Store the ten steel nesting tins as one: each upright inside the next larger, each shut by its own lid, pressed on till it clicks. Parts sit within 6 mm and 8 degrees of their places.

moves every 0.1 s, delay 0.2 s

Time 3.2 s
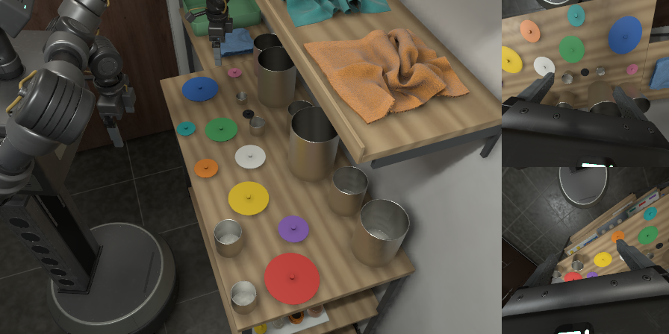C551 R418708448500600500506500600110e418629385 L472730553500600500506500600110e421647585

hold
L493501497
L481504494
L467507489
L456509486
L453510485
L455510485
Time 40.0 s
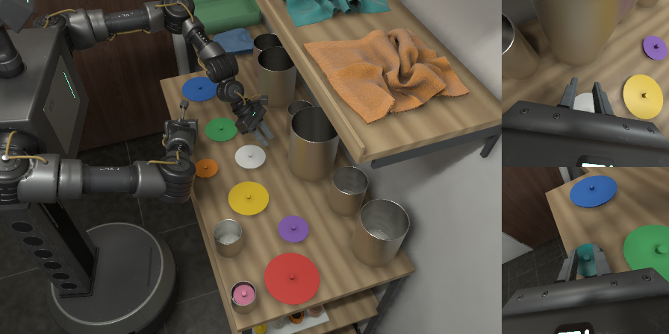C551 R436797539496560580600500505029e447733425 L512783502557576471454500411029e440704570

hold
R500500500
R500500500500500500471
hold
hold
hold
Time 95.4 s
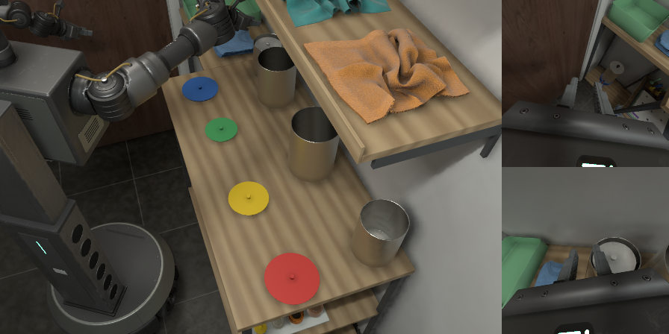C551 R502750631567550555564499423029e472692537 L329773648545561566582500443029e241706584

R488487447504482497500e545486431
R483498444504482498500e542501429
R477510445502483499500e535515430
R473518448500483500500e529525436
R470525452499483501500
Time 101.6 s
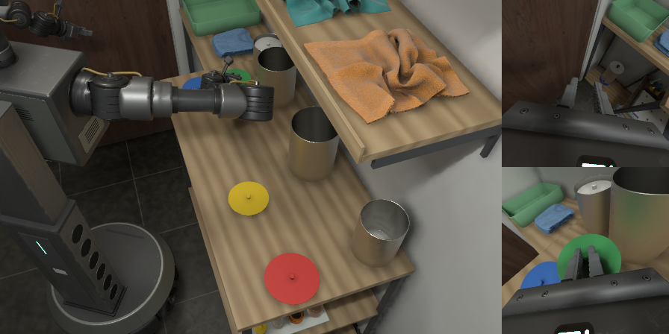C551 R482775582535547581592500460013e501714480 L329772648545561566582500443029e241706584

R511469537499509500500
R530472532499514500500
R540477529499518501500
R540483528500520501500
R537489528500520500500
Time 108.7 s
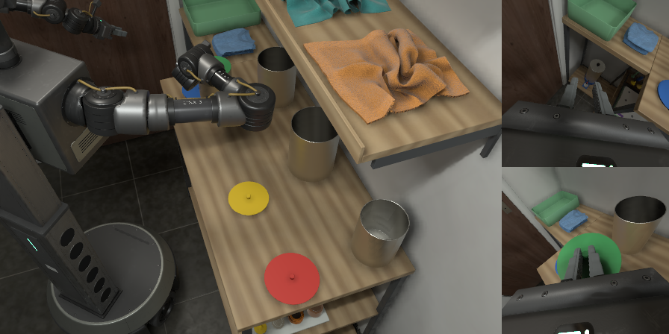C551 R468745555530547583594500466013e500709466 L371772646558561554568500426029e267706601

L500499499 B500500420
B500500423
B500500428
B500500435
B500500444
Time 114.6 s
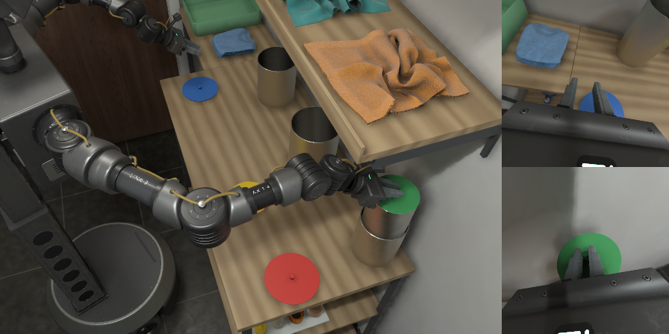C551 R590733414587548513514501401013e474699374 L447772614576561522528500404029e338706620

R498549500
R498544500
R498535500
R498521501e502506505
R498510500
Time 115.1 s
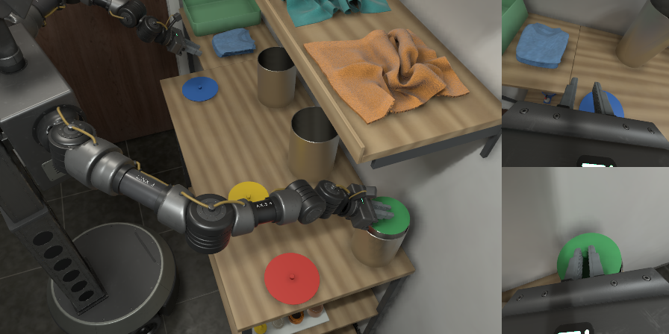C551 R590758414587548513514501401013e475708377 L447772614576561522528500404029e338706620

R498503501500500500510
R498500500500500500505
hold
hold
hold
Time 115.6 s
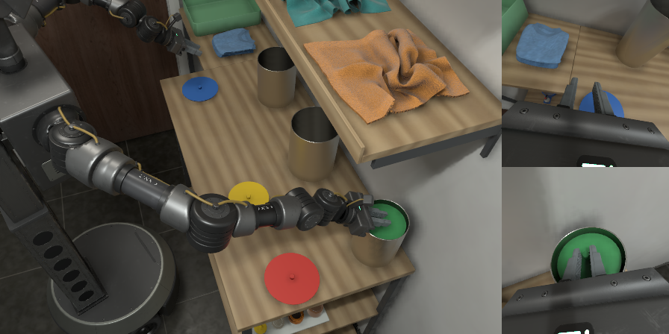C551 R590765414587548513514501401023e476710378 L447772614576561522528500404029e338706620

hold
R500494500
R499481500
R494472503500499500511
R485474507500497499500
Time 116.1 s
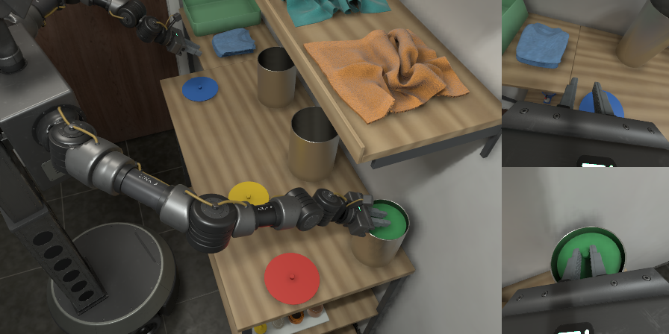C551 R590764414587548513515501401018e476709378 L447772614576561522528500404029e338706620

R472482513500494499500
R458490520500491500500
R449496525500488500500
R445502528500487499500
R445509528500487499500
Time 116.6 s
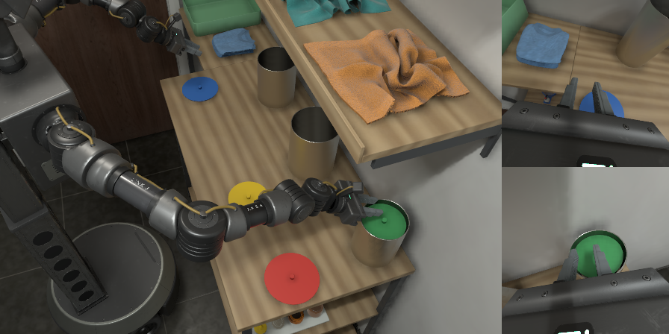C551 R580754418586548519521500402029e470705369 L447772614576561522528500404029e338706620

R445513528500487500500
R446517527500487500500
R446519527500487500500
R446522527500488500500
R448523526501488500500
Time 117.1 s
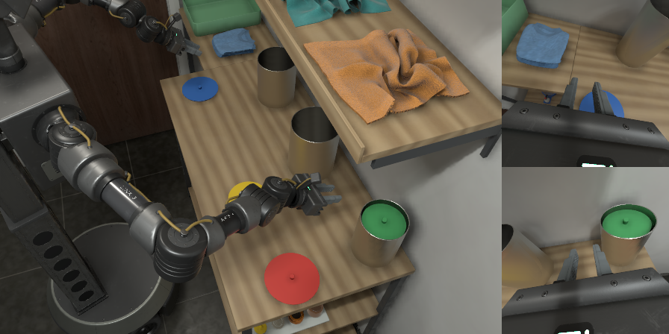C551 R553758432581547536541499409029e461703358 L447772614576561522528500404029e338706620

R449526526501488501500
R450528525500488500500
R450530525500488500500
R451531524500489500500
R452532524500489500500e509515511
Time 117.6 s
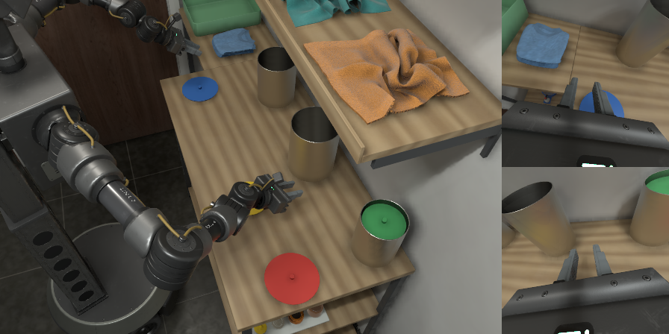C551 R528770444572547551558500419029e459705355 L447772614576561522528500404029e338706620

R452533523500489500500e511519515
R457530522501490500500
R462528519500491500500
R471521514500493500500
R479514510500495500500
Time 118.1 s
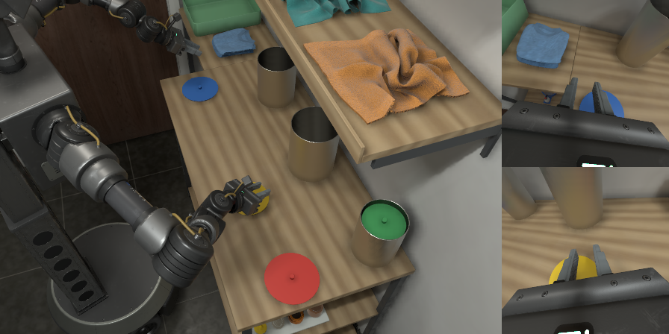C551 R505785455561547563572500430029e463713361 L447772614576561522528500404029e338706620

R487511506
R494511503
R499510501
R500508500
hold
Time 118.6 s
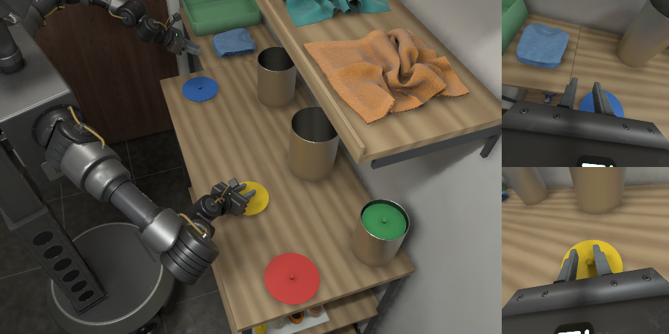C551 R495793460557547568577500436029e465720365 L447772614576561522528500404029e338706620

hold
R500500500
hold
hold
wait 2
R500500499
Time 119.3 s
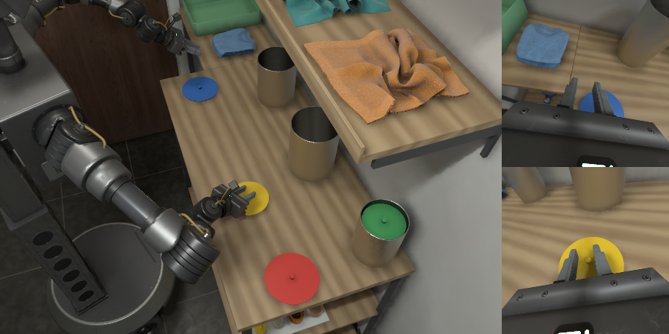C551 R495795460557547568577500436029e465721366 L447772614576561522528500404029e338706620

hold
R500500499
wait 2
R499505499
R499511499
R499512499
R500509500
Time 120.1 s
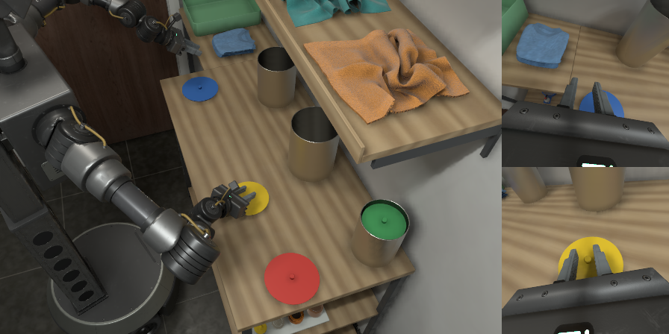C551 R495796460557547568577500436029e465721366 L447772614576561522528500404029e338706620

hold
hold
hold
R500500500500500500471
hold
hold
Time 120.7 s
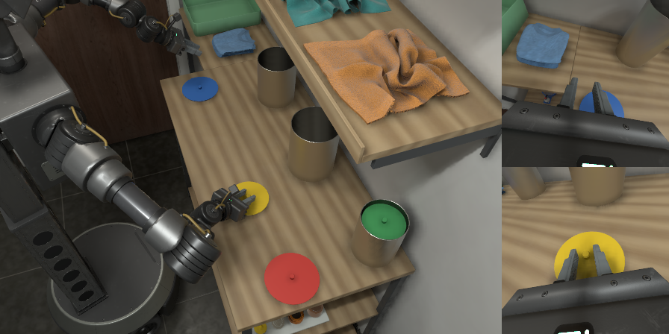C551 R495799460557547568577500436029e465724367 L447772614576561522528500404029e338706620

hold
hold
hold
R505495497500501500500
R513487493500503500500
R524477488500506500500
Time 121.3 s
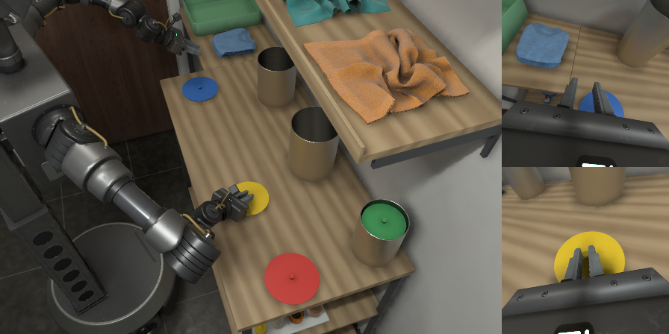C551 R495799460557547568577500436013e465724367 L447772614576561522528500404029e338706620

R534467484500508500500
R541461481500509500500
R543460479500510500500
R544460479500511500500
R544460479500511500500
